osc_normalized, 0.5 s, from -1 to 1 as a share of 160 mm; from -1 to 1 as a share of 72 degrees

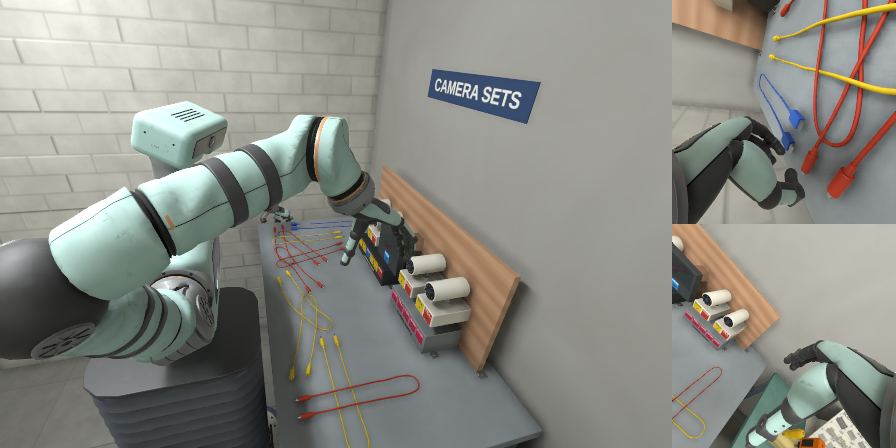R 361 -295 499, 0 0 -100, 100 0 0, 81, tips 13 -10 103, 18 89 104, 3 90 105. L 319 695 31, 0 48 -87, -100 1 0, 12, tips 14 -22 91, 14 -56 91, 5 -37 62. Base. Camera 181 -668 779, 25 84 -48, 96 -26 5

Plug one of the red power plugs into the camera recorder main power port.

[0.000, 0.000, 0.000, 0.000, 0.000, 0.000, -1.00, 0.000, 0.000, 0.000, 0.000, 0.000, 0.000, 0.000, 0.000, 0.000, 0.002, 0.064, -0.117, 0.000, 0.001, -0.008, 0.72, 0.000, 0.000, 0.000, 0.000, 0.000, 0.000, 0.000, 0.000, 0.000, 0.000, 0.000, 0.000]
